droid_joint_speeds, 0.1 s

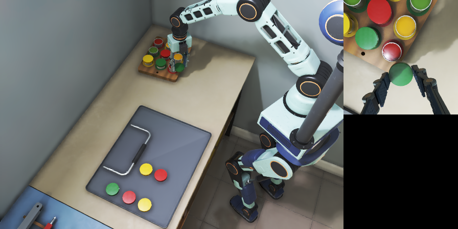R joints -22 47 -4 82 4 52 31, 575 193 880, -1 0 -100, -25 -97 1, 52. Torso joints 358. Base. Camera -281 912 2072, 45 -35 -82, -62 -79 0

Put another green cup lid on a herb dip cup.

[0.37, 0.32, 0.00, -0.61, 0.00, 0.30, -0.34, 0.64, 0.000, 0.000, 0.000, 0.00]
